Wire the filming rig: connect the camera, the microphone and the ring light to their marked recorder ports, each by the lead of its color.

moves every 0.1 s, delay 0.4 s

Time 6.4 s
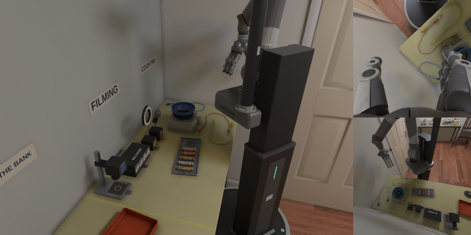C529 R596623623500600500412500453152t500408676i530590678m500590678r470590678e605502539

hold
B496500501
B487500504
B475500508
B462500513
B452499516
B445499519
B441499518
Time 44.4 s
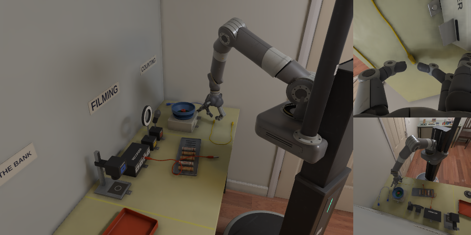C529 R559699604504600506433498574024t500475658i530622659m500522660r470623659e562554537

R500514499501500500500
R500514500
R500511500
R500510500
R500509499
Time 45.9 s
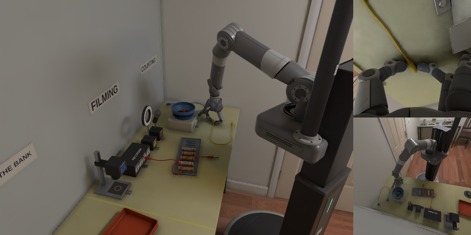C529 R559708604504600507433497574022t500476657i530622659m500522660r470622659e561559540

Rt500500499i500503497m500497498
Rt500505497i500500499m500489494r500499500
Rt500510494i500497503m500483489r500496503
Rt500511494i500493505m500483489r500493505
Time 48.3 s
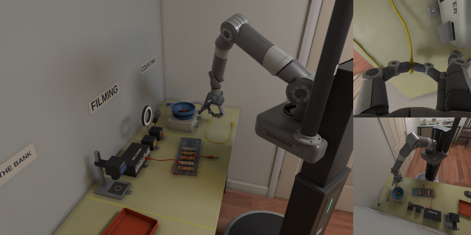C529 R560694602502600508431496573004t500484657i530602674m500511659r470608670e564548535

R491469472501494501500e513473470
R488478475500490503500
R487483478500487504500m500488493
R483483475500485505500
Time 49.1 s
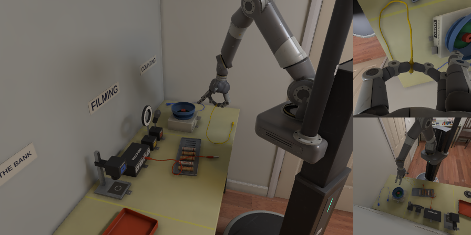C529 R557665582492599511416487553005t500484657i530602674m500511659r470608670e580520514

R469479462500484506500
R469479461499484507500
R469479462499483507500
R470479463500483506500
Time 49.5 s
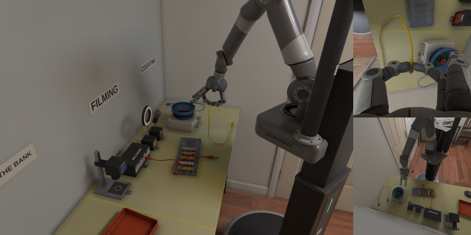C529 R546656567480598508407479530005t500484657i530602674m500511659r470608670e590512507

R469478463500484506500
R469478463499484507500
R469479463499483507500
R469480463500483507500
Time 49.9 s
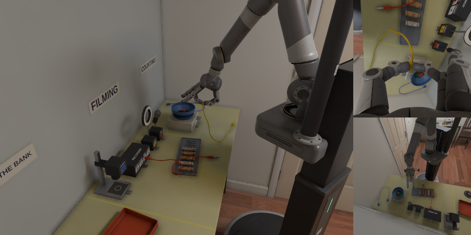C529 R531647549469595502405469505005t500484657i530602674m500511659r470608670e598508500

R470482464500483507500
R472487467499483507500e495501496
R474492472499483507500
R477499477499483507500
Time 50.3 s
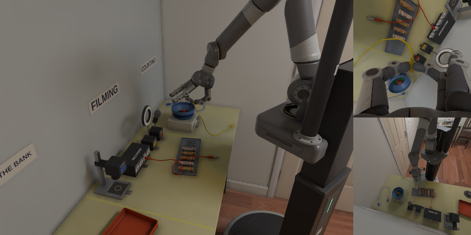C529 R517637532461592493410461480005t500484657i530602674m500511659r470608670e602505495

R479505481499484507500
R478515481498486505500
R476525481498488504500
R478537485497488503500
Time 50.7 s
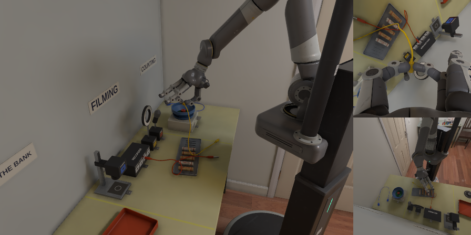C529 R504631517455588482423452458005t500484657i530602674m500511659r470608670e601506494

R481546490496488503500
R485551496496489503500
R488554500497490503500
R490554501497490503500e467543537
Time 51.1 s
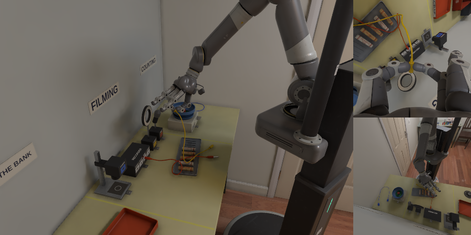C529 R494637508454584470438446443005t500484657i530603674m500511659r470608670e591510500

R490554502497490503500e470546534
R490554502497490503500e472550532
R490553502497490503500e474552528
R490546502498491503500
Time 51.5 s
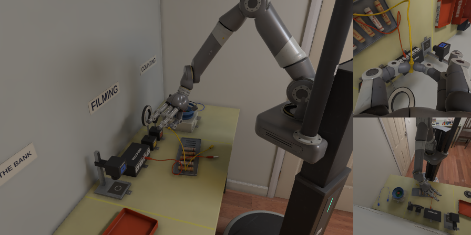C529 R487656504457581459450441437005t500484657i530603674m500511659r470608670e574525516

R489538502498493502500
R487530504499496501500
R484525505
R485517505
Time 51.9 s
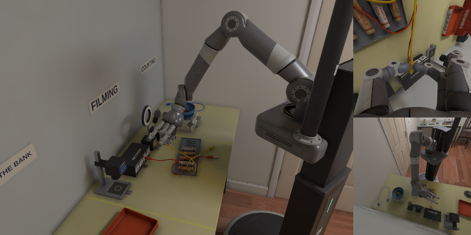C529 R482683505462576447465436432005t500484657i530603674m500511659r470608670e561547529

R488511504
R493505502
hold
hold
